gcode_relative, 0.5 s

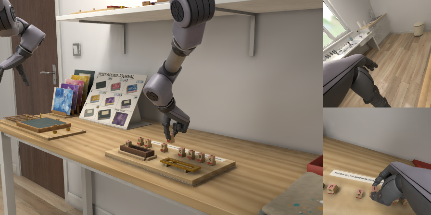R 194 -397 94, 28 8 -96, 27 -96 -1, 4, tips 15 32 125, 21 58 126, 5 44 70, -11 40 62, -27 38 56. L 578 177 257, 16 -2 -99, -1 -100 2, 96, tips 15 12 123, 26 -105 124, 5 -106 125, -16 -106 122, -40 -102 103. Camera -960 -29 406, 95 -27 -17, -27 -96 0

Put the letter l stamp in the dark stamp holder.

T1 G91 G1 X32.4 Y94.9 Z6.7 A0.3 B0.1 C-0.8 S0.0
T1 M100 (middle) 0.0 0.0 -1.3
T1 M100 (ring) 0.0 0.5 -1.2
T1 M100 (little) -0.1 1.2 -1.0
